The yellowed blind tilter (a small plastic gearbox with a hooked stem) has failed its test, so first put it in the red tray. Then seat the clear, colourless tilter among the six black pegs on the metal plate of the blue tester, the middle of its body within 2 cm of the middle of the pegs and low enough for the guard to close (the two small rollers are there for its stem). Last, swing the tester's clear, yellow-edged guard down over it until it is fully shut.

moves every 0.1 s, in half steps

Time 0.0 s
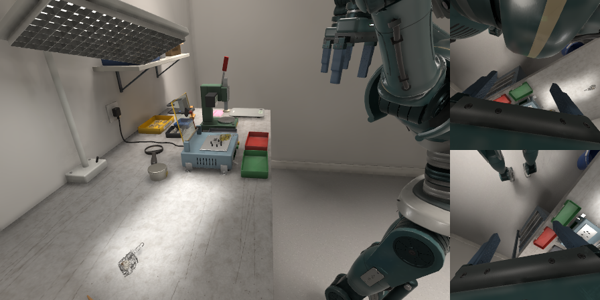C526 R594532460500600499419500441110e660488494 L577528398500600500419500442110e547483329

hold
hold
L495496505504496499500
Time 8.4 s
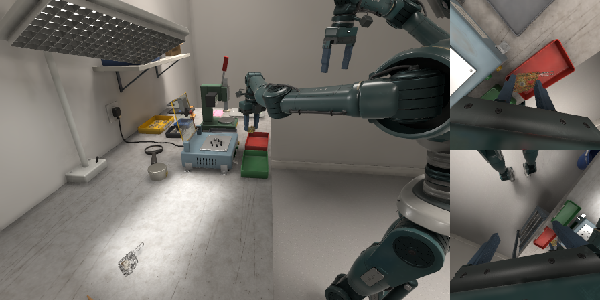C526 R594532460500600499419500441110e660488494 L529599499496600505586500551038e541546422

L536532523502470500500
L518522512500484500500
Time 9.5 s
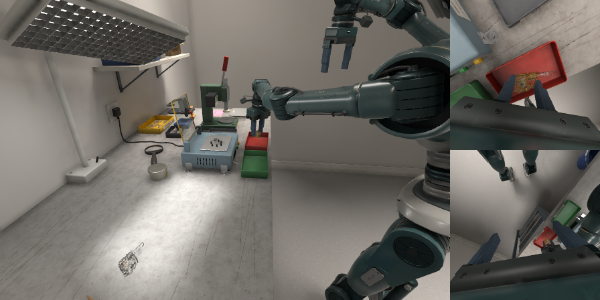C526 R594532460500600499419500441110e660488494 L535606503496600505577500564038e546549426

L504530499
L502534500
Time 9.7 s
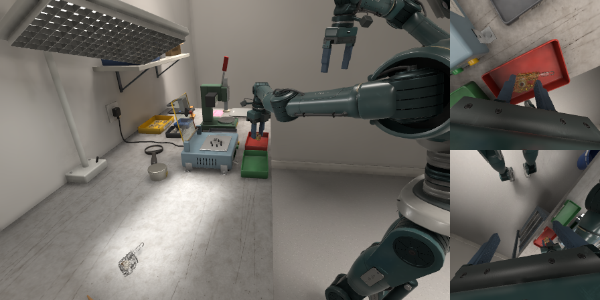C526 R594532460500600499419500441110e660488494 L535610503496600505577500564038e547550426

L502534498
L500528500
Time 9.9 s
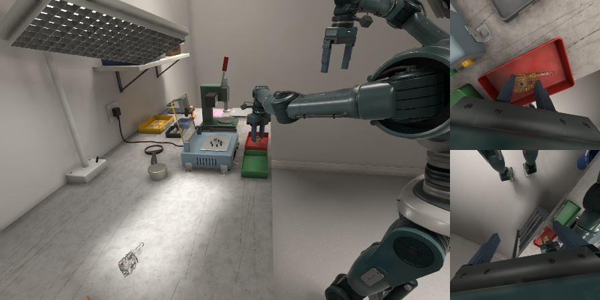C526 R594532460500600499419500441110e660488494 L536613503496600505577500564038e548552426

L500520500
L500512500
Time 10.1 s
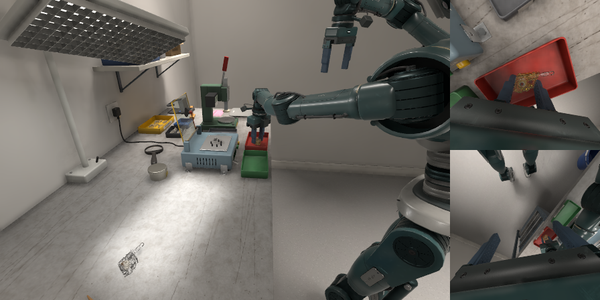C526 R594532460500600499419500441110e660488494 L535615503496600505577500564038e549553426

L500506500
hold
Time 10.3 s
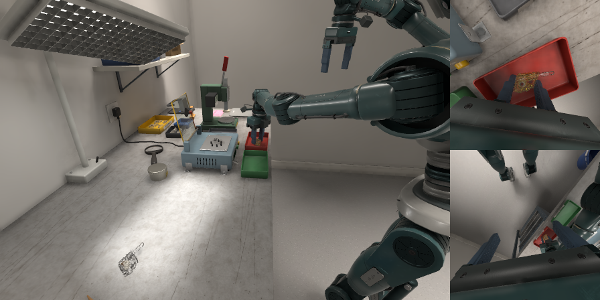C526 R594532460500600499419500441110e660488494 L535616503496600505577500564038e549553426

hold
hold
L500500500500500500507
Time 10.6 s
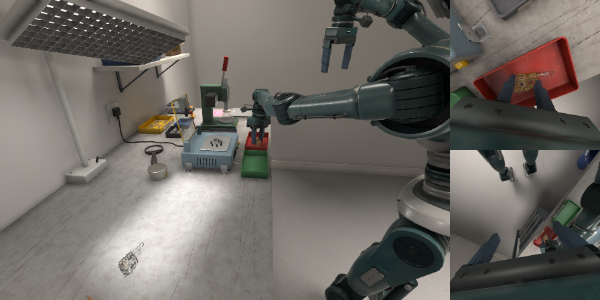C526 R594532460500600499419500441110e660488494 L535616503496600505577500564038e549553426

hold
hold
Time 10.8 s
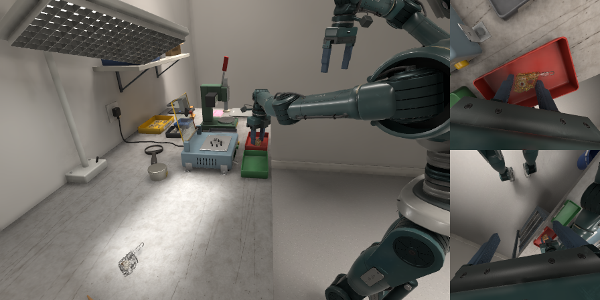C526 R594532460500600499419500441110e660488494 L535616503496600505577500564045e549553426

hold
L500496500
L500492500
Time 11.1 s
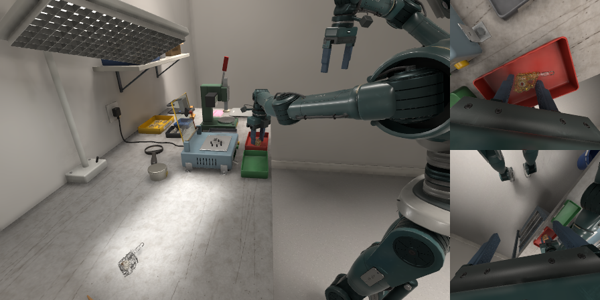C526 R594532460500600499419500441110e660488494 L536615503496600505577500564045e549553426

L500482500
L500472500
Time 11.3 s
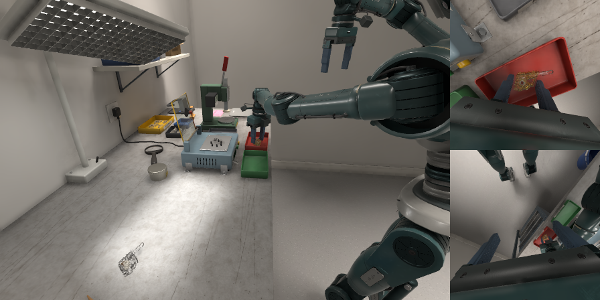C526 R594532460500600499419500441110e660488494 L536614503496600505577500564045e548552426

L498468500
L498466500
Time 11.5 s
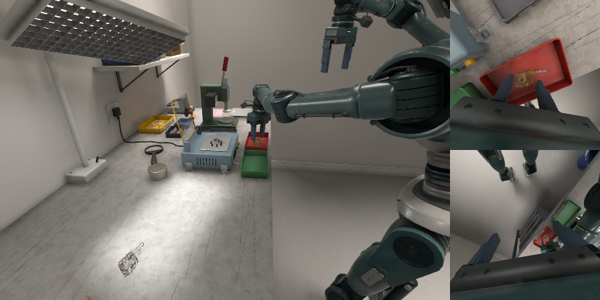C526 R594532460500600499419500441110e660488494 L535610503496600505577500564045e547551425

L500470500
L502480500
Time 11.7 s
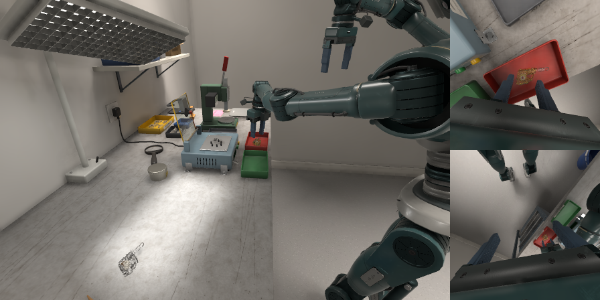C526 R594532460500600499419500441110e660488494 L535607503496600505577500564045e546549425

L500488500
hold
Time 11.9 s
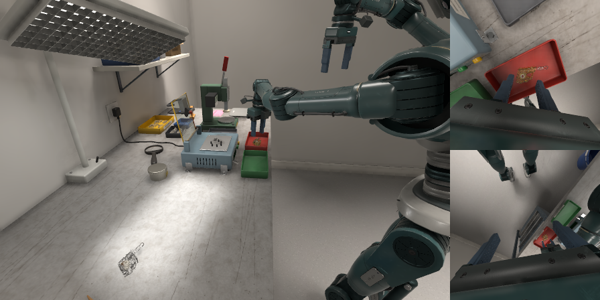C526 R594532460500600499419500441110e660488494 L535605503496600505577500564045e546549425

hold
hold
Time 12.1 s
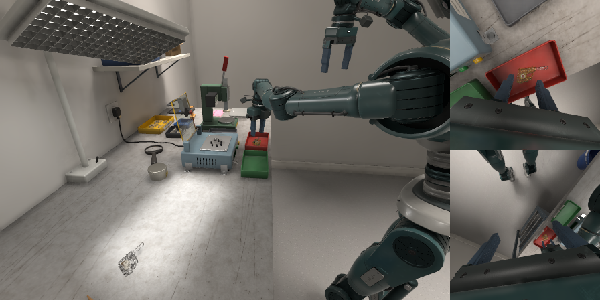C526 R594532460500600499419500441110e660488494 L535605503496600505577500564045e546549425

L498500484500500502507
L490496461502500502500
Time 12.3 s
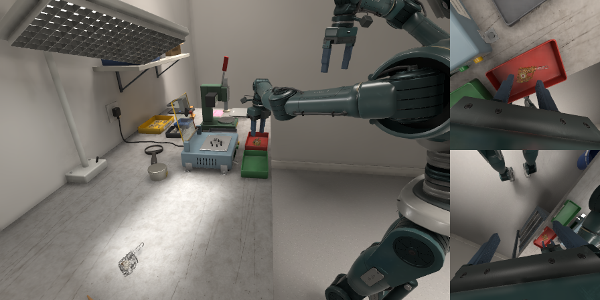C526 R594532460500600499419500441110e660488494 L535605502495600505577500564046e545549424

L480494430503500504500
L474492407505500503500
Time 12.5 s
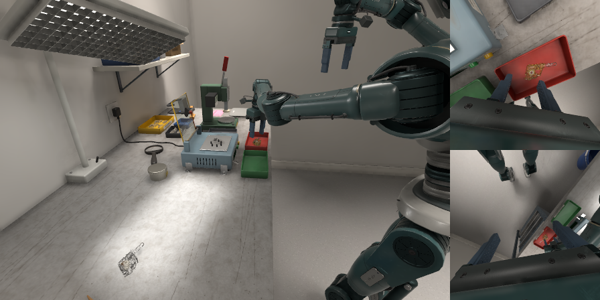C526 R594532460500600499419500441110e660488494 L533604494494600507577500564052e538551416

L468492391505500503500
L461494386505500503500
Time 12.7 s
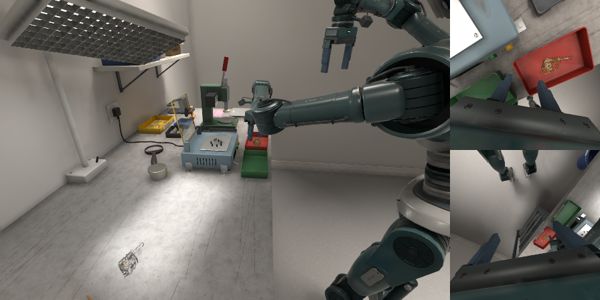C526 R594532460500600499419500441110e660488494 L530603483492599509577500564052e529553403

L457496385505500503500
L453496385505500503500
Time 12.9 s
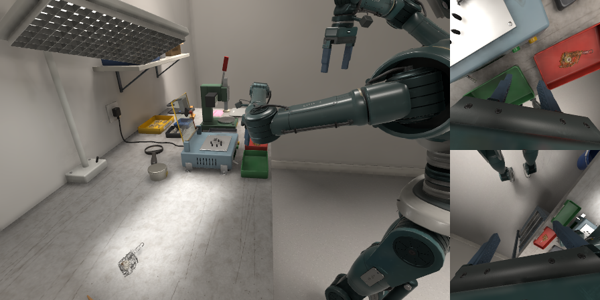C526 R594532460500600499419500441110e660488494 L526603470491599511577500564052e524553390

L449496386503498504500
L450496390503500504500
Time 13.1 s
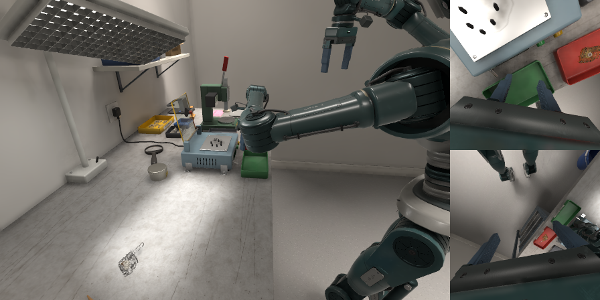C526 R594532460500600499419500441110e660488494 L520602458489599512577500564052e521552377

L448496390505500503500
L446498391505500503500
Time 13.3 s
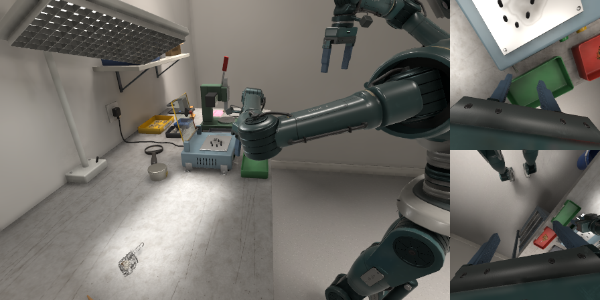C526 R594532460500600499419500441110e660488494 L515602446488598514577500564052e520550363

L446498389505500503500
L446498393504500501500
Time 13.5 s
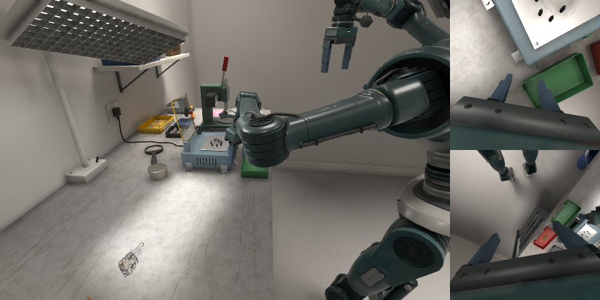C526 R594532460500600499419500441110e660488494 L509601434486598516577500564052e521546350

L442500393505500503500
L440500393505500503500
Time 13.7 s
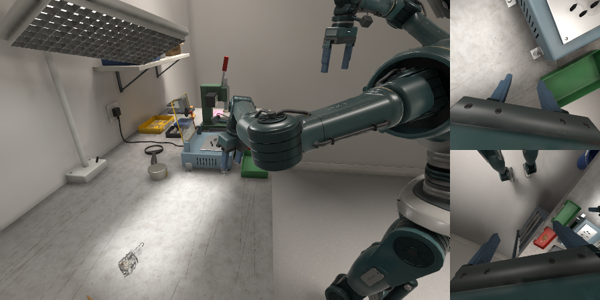C526 R594532460500600499419500441110e660488494 L503601422485597518577500564052e523541339

L440500391505500503500
L440500393505498503500
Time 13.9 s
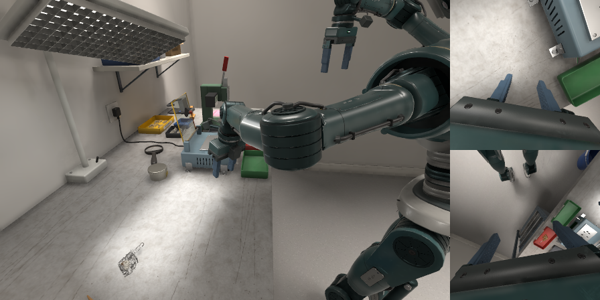C526 R594532460500600499419500441110e660488494 L496601410484597520577500564052e527534329

L439500396505498503500
L439500398505500503500
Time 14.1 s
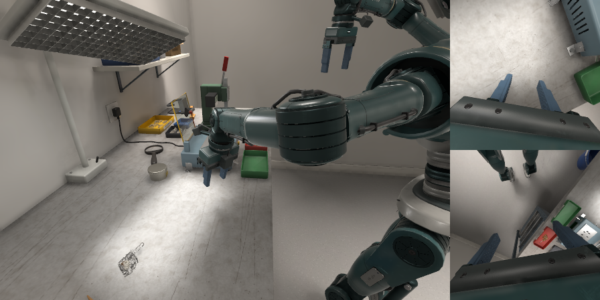C526 R594532460500600499419500441110e660488494 L489601399482596522576500565052e531528323

L437502396505500503500
L435502398505500505500e528472470
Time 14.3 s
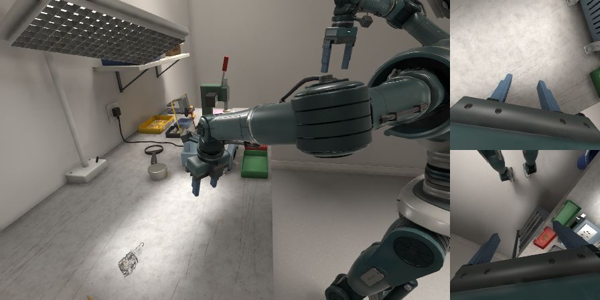C526 R594532460500600499419500441110e660488494 L482601388481595523576499565052e535523318

L433502398505500505500e519486479
L431502401505500503500e514492486
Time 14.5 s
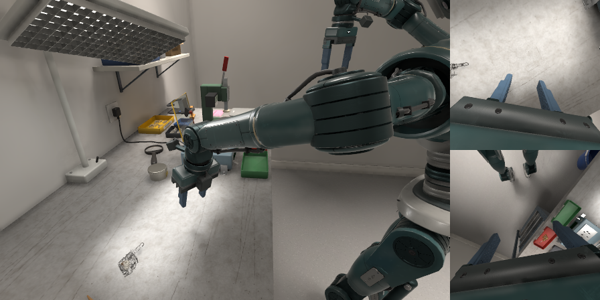C526 R594532460500600499419500441110e660488494 L475602377479594525576500565052e537522316

L430504403505500503500e507500493
L430506405505502503500
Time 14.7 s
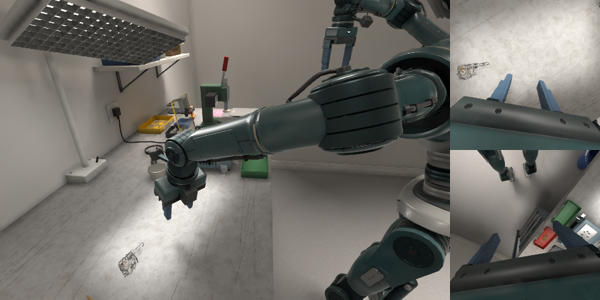C526 R594532460500600499419500441110e660488494 L467602366478594527576500565052e538522315

L427506412505502505500
L425508416505500505500
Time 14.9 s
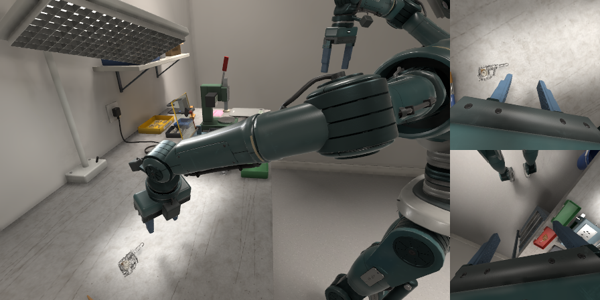C526 R594532460500600499419500441110e660488494 L459603356476593529576500565052e537523316

L431508427505500503500
L439508440503500504500
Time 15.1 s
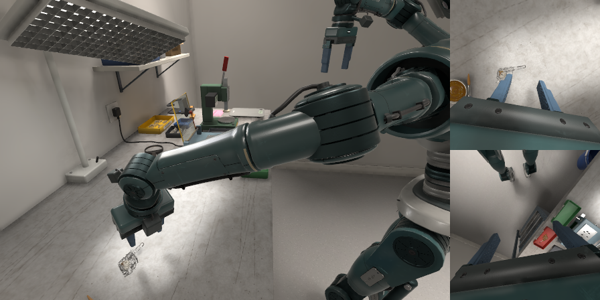C526 R594532460500600499419500441110e660488494 L451604347475592530576499565052e534527319

L456506460
L475504477500500502500
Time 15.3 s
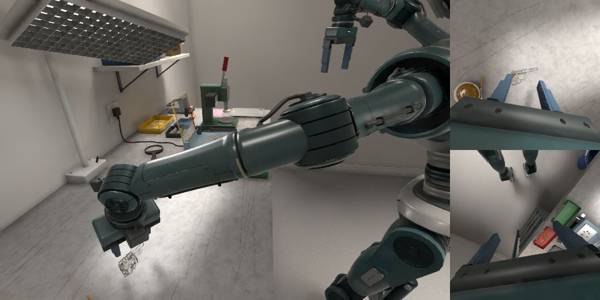C526 R594532460500600499419500441110e660488494 L446604342474592531576500565052e531530323

L486500490
L493500495
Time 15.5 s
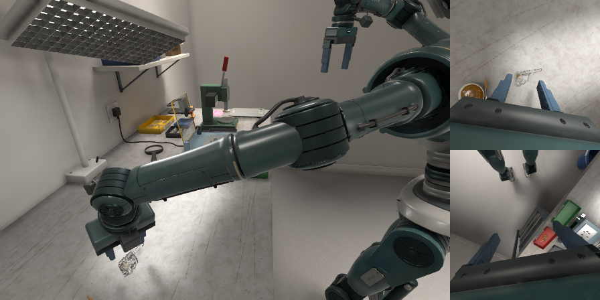C526 R594532460500600499419500441110e660488494 L444604341474591531576500565052e530532324

hold
hold
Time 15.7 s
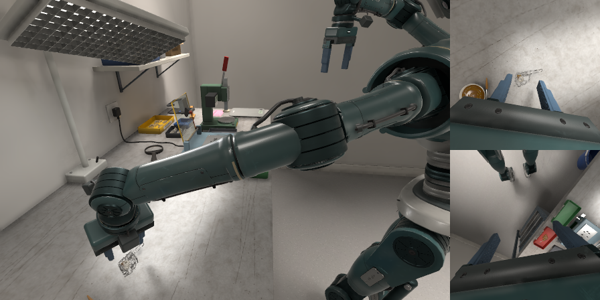C526 R594532460500600499419500441110e660488494 L444604341474591531576500565052e530532325

hold
L498510498500498500500
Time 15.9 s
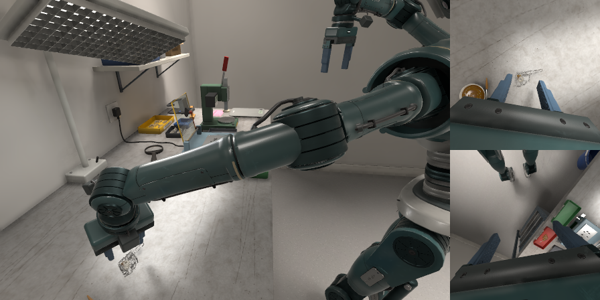C526 R594532460500600499419500441110e660488494 L444605341474591531576500565052e530532325

L495520497500494500500
L494534499500494500500
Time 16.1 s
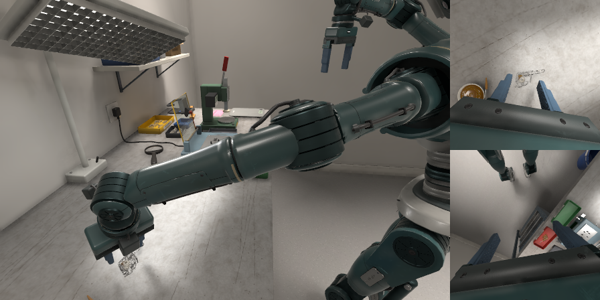C526 R594532460500600499419500441110e660488494 L443607340473591530574500567052e529533326

L492542501500494500500
L492540503
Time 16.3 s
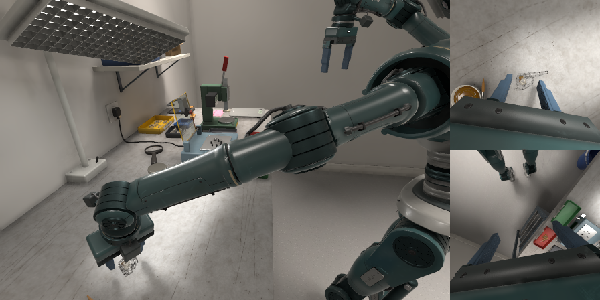C526 R594532460500600499419500441110e660488494 L442612341473591530573500568052e528535328

L495532505
L499520504
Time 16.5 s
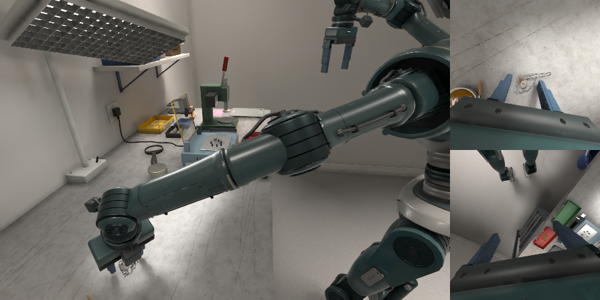C526 R594532460500600499419500441110e660488494 L442615341473592530573500568052e527538330

L500510500
hold
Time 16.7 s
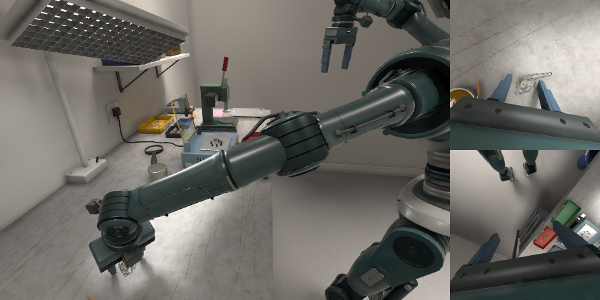C526 R594532460500600499419500441110e660488494 L442616341472592529573500568052e527538331

hold
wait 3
L500500500500500500497
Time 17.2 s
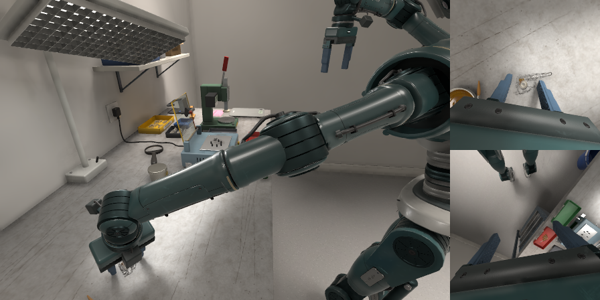C526 R594532460500600499419500441110e660488494 L442616341472592529573500568052e527539331

hold
L500500500500500500497
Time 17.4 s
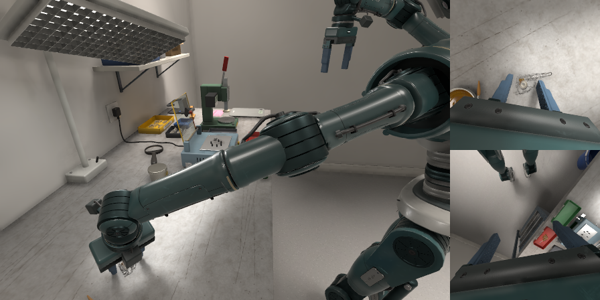C526 R594532460500600499419500441110e660488494 L442616341472592529573500568047e527539331

hold
L500500500500500500497
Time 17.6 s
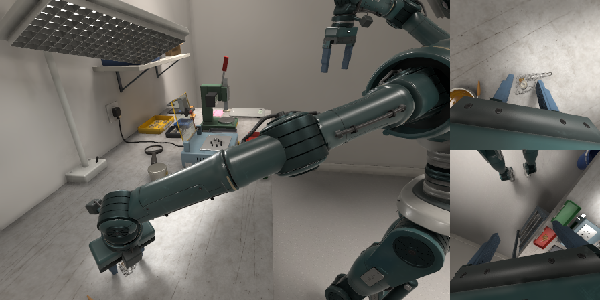C526 R594532460500600499419500441110e660488494 L442616341472592529573500568044e527539331

hold
L500500500500500500497
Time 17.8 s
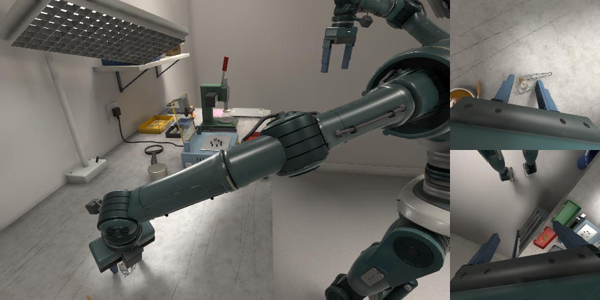C526 R594532460500600499419500441110e660488494 L442616341472592529573500568041e527539331

hold
L500500500500500500497
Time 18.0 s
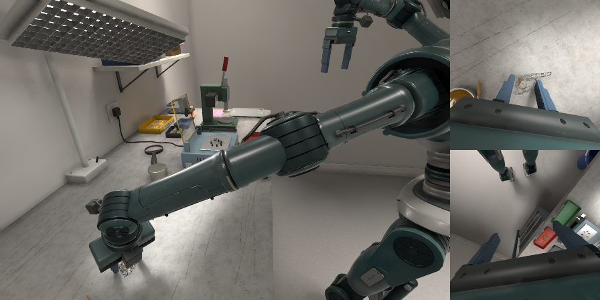C526 R594532460500600499419500441110e660488494 L442616341472592529573500568039e527539331

hold
L500500500500500500497
hold
L500500500500500500497
L500500500500500500497
hold
L500500500500500500497
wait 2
L500492500
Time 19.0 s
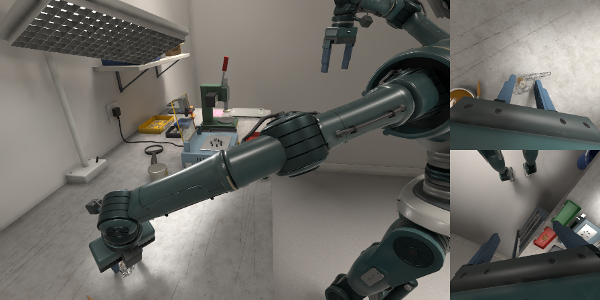C526 R594532460500600499419500441110e660488494 L442616341472592529573500568038e527539331

L500480502
L504462514500498500500
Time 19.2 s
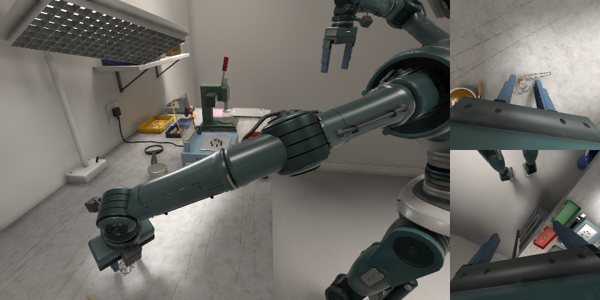C526 R594532460500600499419500441110e660488494 L442614341472591529573500568038e527537330

L510450531500496500500
L520444554500496500500
